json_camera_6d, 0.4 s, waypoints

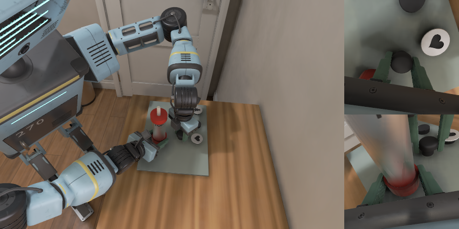R -51 87 835, 54 -26 80, 79 50 -36, 58. L 36 79 842, -3 64 77, 63 61 -48, 35. Base. Camera 733, 4 -63 -77
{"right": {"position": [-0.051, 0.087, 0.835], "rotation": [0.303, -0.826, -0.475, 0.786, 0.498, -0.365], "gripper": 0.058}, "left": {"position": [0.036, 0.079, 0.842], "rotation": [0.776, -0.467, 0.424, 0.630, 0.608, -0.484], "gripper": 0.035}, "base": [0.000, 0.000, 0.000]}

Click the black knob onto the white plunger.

{"right": {"position": [-0.051, 0.087, 0.836], "rotation": [0.303, -0.824, -0.478, 0.786, 0.500, -0.364], "gripper": 0.045}, "left": {"position": [0.041, -0.017, 0.727], "rotation": [0.776, -0.467, 0.424, 0.630, 0.608, -0.484], "gripper": 0.020}, "base": [0.000, 0.000, 0.000]}
